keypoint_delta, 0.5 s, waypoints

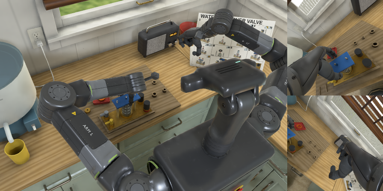R 227 690 865, 0 100 0, -67 0 75, 31, tips 16 15 107, 16 78 108, 6 44 74, -10 40 66, -21 39 60. L -40 852 725, 1 100 0, 52 -1 -85, 62, tips 16 -8 125, 24 -85 125, 7 -85 125, -10 -41 60, -22 -40 54. Base. Camera 994, 3 75 66, 100 -5 0

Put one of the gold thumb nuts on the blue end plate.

R500500500498500503504500497t500501500i500499500m500500500r500500499l500500500 L466451489490500519509499488t499491500i499510500m500507500r500502506l501501505 B500500500
